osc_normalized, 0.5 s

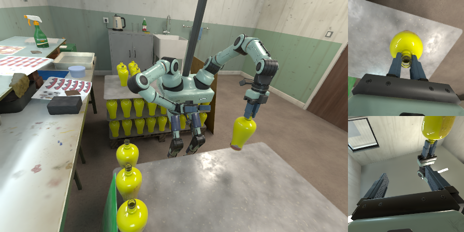R 332 -123 128, 85 25 46, -21 97 -14, 94. L 490 44 166, 8 -2 -100, 0 100 -2, 25. Camera 955 -576 544, -76 36 -54, 37 92 11

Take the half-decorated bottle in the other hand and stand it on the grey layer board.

[0.000, 0.000, 0.000, 0.000, 0.000, 0.000, -1.00, 0.016, 0.051, -0.445, 0.009, 0.004, 0.001, 1.00]
